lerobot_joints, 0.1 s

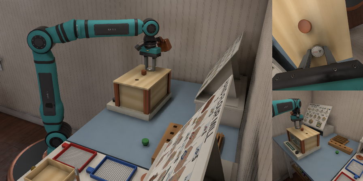R joints -11 -3 93 0 89 -47, 620 108 192, 1 0 -100, -85 53 0, 38. Base. Camera 674 -1053 616, -11 89 -44, 99 11 -2
{"j1.pos": -11.0, "j2.pos": -2.7, "j3.pos": 93.1, "j4.pos": -0.1, "j5.pos": 89.1, "j6.pos": -46.8, "grip.pos": 35, "forward.pos": 0.0, "left.pos": 0.0, "turn_left.pos": 0.0}

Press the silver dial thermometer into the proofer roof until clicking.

{"j1.pos": -11.0, "j2.pos": -2.7, "j3.pos": 93.3, "j4.pos": -0.1, "j5.pos": 89.0, "j6.pos": -46.8, "grip.pos": 46, "forward.pos": 0.0, "left.pos": 0.0, "turn_left.pos": 0.0}
